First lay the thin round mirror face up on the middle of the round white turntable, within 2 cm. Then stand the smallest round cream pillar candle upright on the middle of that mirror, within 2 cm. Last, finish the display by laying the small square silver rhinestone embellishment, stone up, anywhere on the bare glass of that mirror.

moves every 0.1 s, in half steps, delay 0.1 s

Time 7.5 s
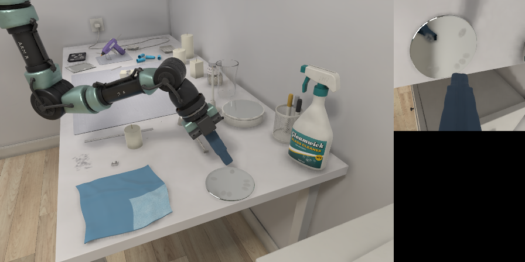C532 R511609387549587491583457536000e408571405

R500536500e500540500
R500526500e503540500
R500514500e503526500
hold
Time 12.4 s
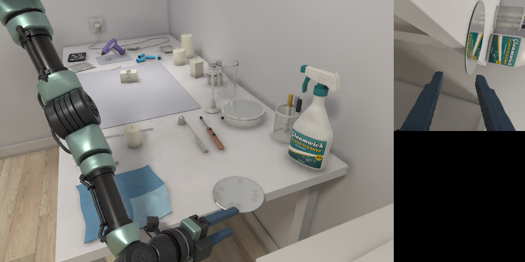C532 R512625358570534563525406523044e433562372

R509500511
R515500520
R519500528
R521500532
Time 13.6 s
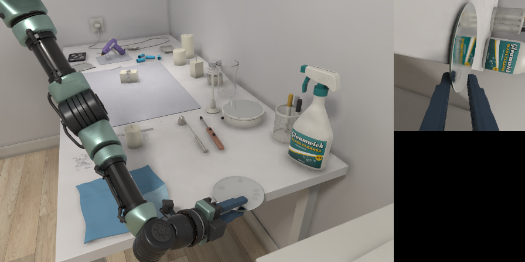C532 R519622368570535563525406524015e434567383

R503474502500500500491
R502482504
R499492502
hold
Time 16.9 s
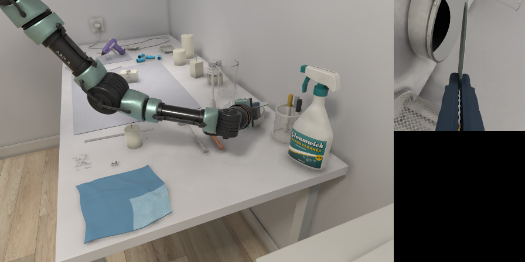C532 R540603454545527585492406534002e439568410

R501516498502502501500
R503518500500502503500
R502514501
R500508500499500502512
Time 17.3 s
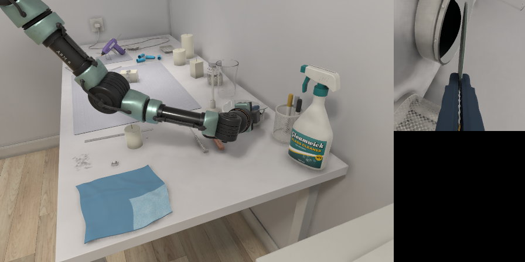C532 R541606454545527585493406533002e440568410

hold
hold
hold
R500500500500500500503
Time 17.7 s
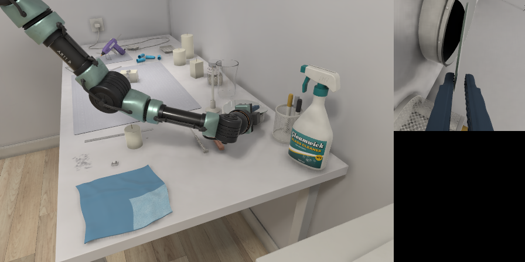C532 R541607454545528585494406534014e440568410

R500502500
R500508500501500498510
R500516500
R501522498500500500509
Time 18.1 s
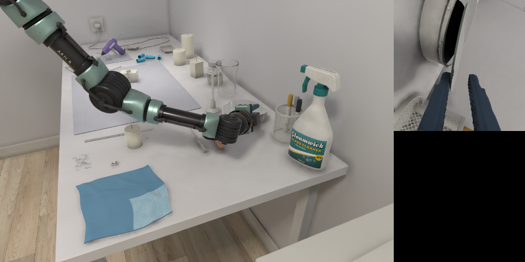C532 R540609454545527585493406533027e441567410

R501524498
R501522498498500499503
R500518500
R498512499
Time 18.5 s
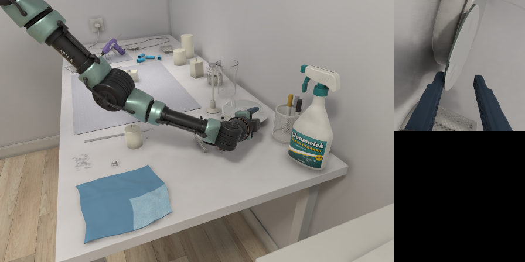C532 R541613454545527585493406534039e444565409

hold
hold
hold
R501500491
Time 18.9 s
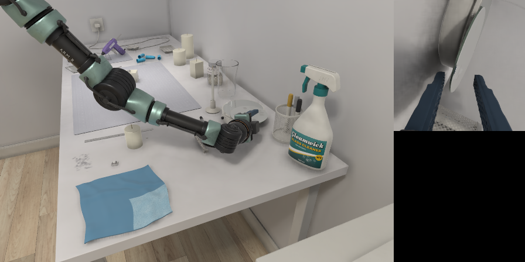C532 R541614453545527585493406534039e444565409

R505500479499500502497
R507496466496500502500
R506490460493500503491
R505476469485500504500
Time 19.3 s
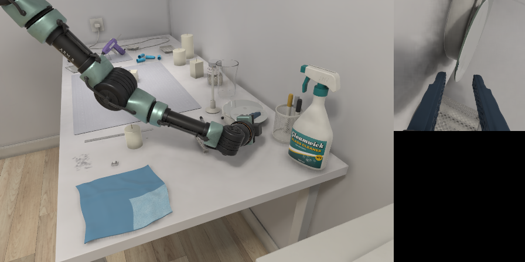C532 R542613447545530584494407536027e445565407

R502468484477502508491
R499470502471504509500
R495482514469504510495
R494494523469504510500
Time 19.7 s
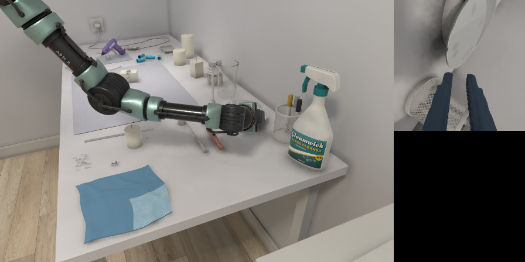C532 R542607446544550575501416555013e439568409

R492504529469504510496
R492506531469504510500
R490506532467504511500
R490508532467502511500
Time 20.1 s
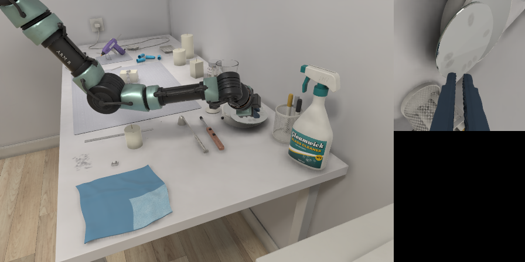C532 R540608452542569559509433573009e438569413

R491508530469502510491
R492510529473504507500
R493514527478504507500
R494518523486502502500
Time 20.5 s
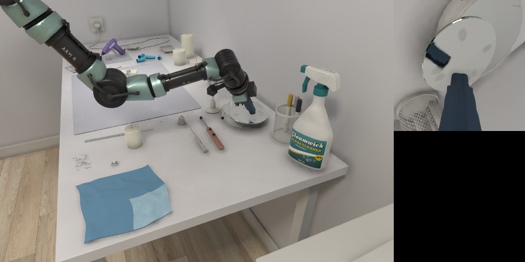C532 R538611459539582542514450585000e440567418

R496518517493500503500
R497516508
R500510503
R497508508
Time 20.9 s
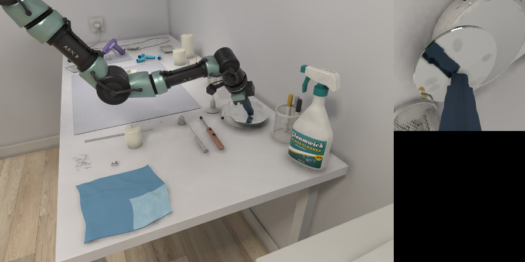C532 R537613461538584539515453587000e440567419

R496506517
R494506530
R491506540
R489506546
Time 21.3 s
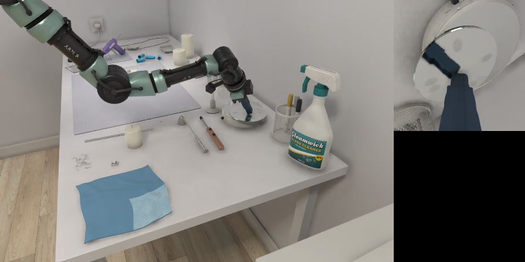C532 R536613467538584539515453587000e440566421

R489506546
R492506536
R494506523
R496506512
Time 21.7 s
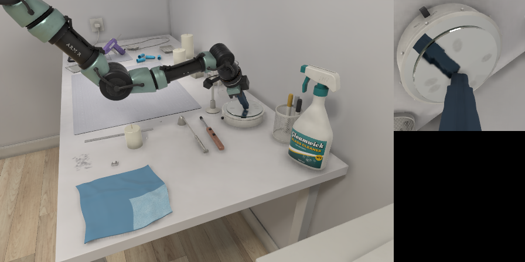C532 R535613474538584539515453587000e440566423

hold
hold
R497502500
R497490500e500486497
R499474502e500468497
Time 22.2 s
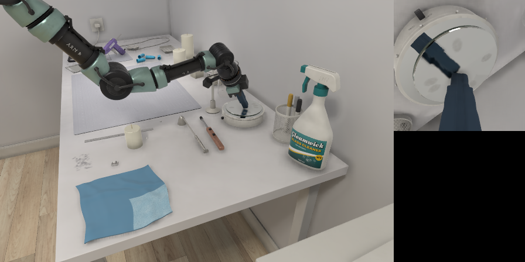C532 R535612475538584539515453587000e440565423

R500456500e500458500
R500446500e500458500
R500452500e500460500
R500462500e500460500
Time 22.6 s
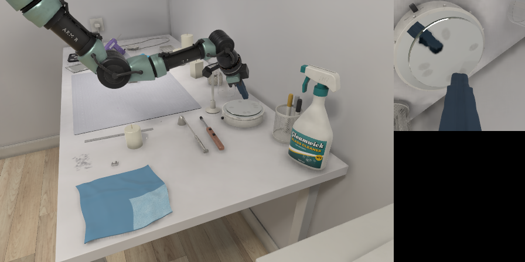C532 R535601475538584539515453587000e440555423

R500462500e500460500
R500460500e500460500
R500462500e500460500
R500472500e498460499
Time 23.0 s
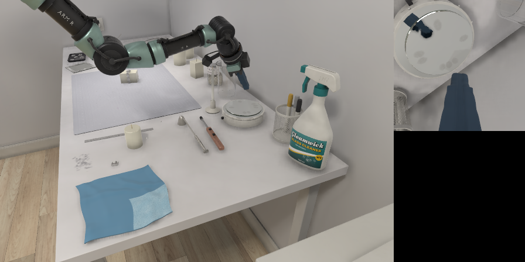C532 R535593475538584539515453587000e440547423

R500486500e498474499
hold
hold
hold
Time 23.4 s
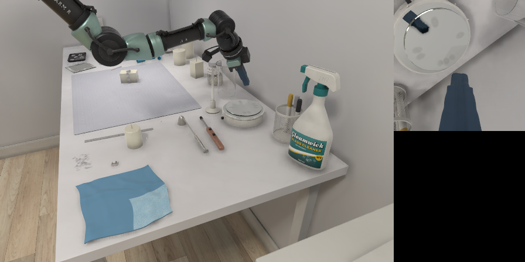C532 R535592475538584539515453587000e440543423

hold
R485500494498498499500
R468500487495494497510
R443504477492488494509
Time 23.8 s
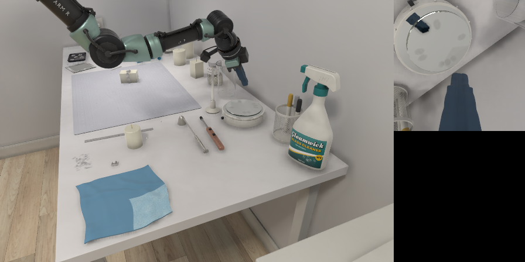C532 R531592473538584539512454588000e437546422

R421508466490484493519
R409512459489482492500
R403512458486480492520
R403514458484478491500
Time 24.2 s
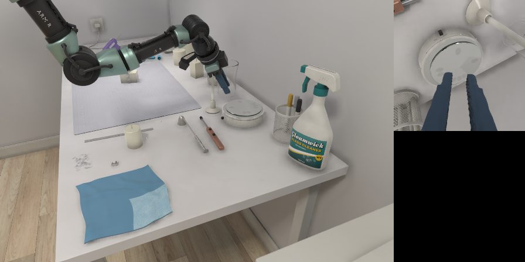C532 R512594465538585536498462592030e419554414

R403514458484476491511
R403514458485478490500
R401514456485478490512
R400514458484478491500
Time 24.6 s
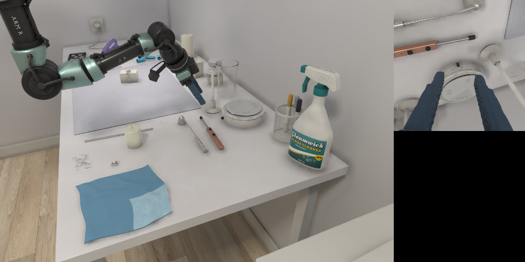C532 R491597455539586533479473594053e397556405

R401514459484478491511
R404514459484478491500
R404514456484478491510
R403514458485478490500
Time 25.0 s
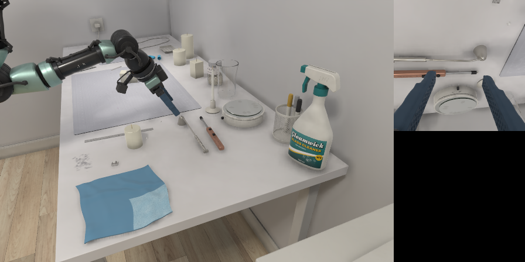C532 R469600445540587530462486591074e376551394

R404512459487478491505
R410510461487480494500
R418508464489484495500
R437504475493490495500
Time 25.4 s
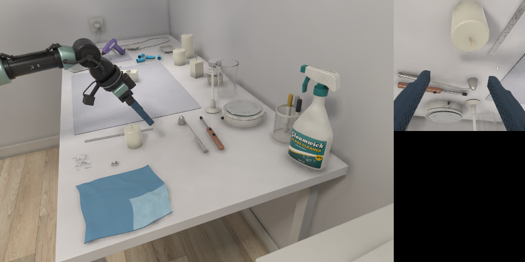C532 R449602437541587528448498586079e357538382

R460502484495494497500
R483502493
hold
hold
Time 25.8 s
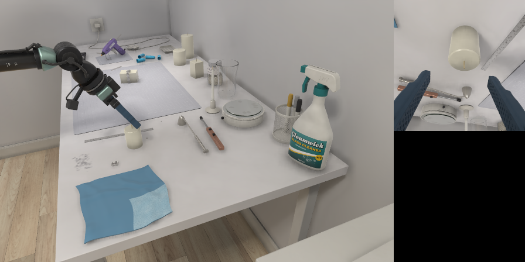C532 R444602434542587527446500584079e353533379

R498500499
hold
R500502500
R502512501
R504526505500500500494
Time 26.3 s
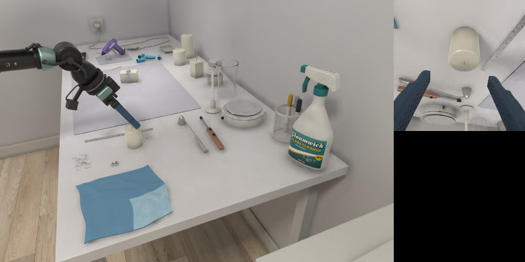C532 R444602434542587527446500584079e353533379

R504548508
R505564511500500500489
R506562509
R504552508500500500497
